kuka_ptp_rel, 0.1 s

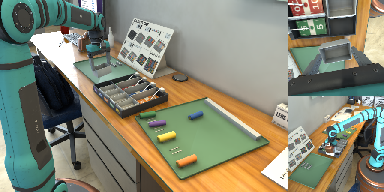R joints -56 2 105 -2 69 -53, 411 509 119, 5 3 -100, -94 -34 -6, 87. Camera 198 -577 561, 34 80 -50, 92 -39 0

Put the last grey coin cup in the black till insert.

PTP_REL {A1 0.53, A2 -1.17, A3 1.53, A4 -0.15, A5 -0.62, A6 1.31}
GRIP(77.0)
